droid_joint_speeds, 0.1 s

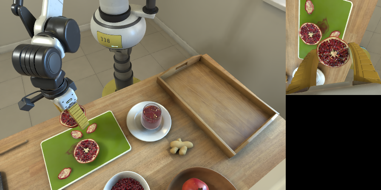R joints -8 49 128 0 89 29, 679 88 128, 1 0 -100, -35 -93 0, 79. Torso joints 258. Camera 884 376 648, -57 -13 -81, -26 97 3

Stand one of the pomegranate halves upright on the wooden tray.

[-0.23, -0.37, 0.35, 0.02, -0.02, 0.04, 0.31, 0.000]
